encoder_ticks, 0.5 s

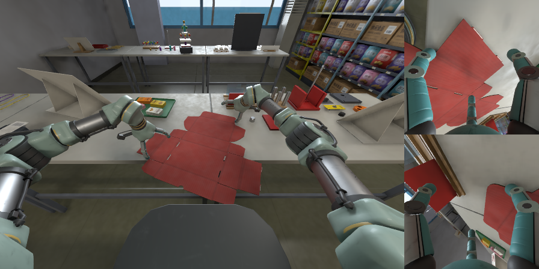R joints 77 20 -66 48 -140 62 60, 817 -197 66, 68 13 -72, -51 78 -35, 138, tips 0 -78 147, 66 37 148, -67 39 147. L joints 78 46 -77 103 -143 102 77, 565 240 37, 30 -3 -95, 58 80 16, 141, tips 0 78 147, 69 -38 146, -68 -39 146. Torso joints 245. Base. Head 0 42. Camera 109 0 507, 73 0 -68, 0 -100 0
2925,2275,1295,2589,451,2748,2731,138,0,-78,147,66,37,148,-67,39,147,2930,2572,1177,3223,425,3209,2923,141,0,78,147,69,-38,146,-68,-39,146,245,0,0,2048,2048,2532

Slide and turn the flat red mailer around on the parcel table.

2833,2209,1387,2576,316,2439,2886,141,0,-78,147,69,41,146,-67,39,147,2930,2561,1158,3309,424,3262,2963,142,0,78,146,70,-42,146,-67,-39,146,245,0,0,2048,2048,2532
